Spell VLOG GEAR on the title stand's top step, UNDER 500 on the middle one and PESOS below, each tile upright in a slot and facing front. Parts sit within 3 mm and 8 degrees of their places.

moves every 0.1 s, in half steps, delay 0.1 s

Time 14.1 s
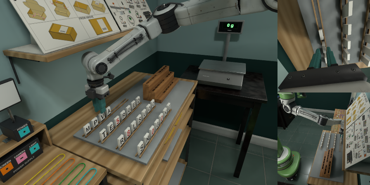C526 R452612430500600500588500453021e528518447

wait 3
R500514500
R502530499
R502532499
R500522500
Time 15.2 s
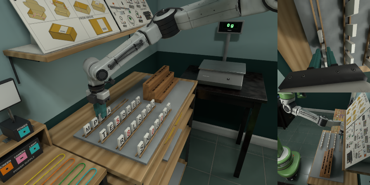C526 R452618430500600500588500453021e528522445

hold
hold
hold
hold
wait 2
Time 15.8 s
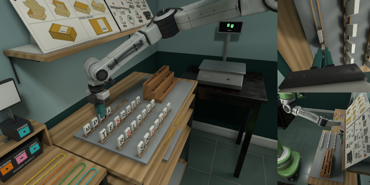C526 R452618430500600500588500453009e528522444

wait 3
R500478500
R504462501503500501500
R520466502505500509500e521466541
R540486502509500516500e541470558
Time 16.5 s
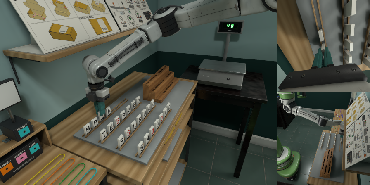C526 R452614430499600501588501453009e529520447

R558496511507500517500e556478566
R570500522506500513500e565488566
R576490541502500508500e569482566
R576478556e572474563
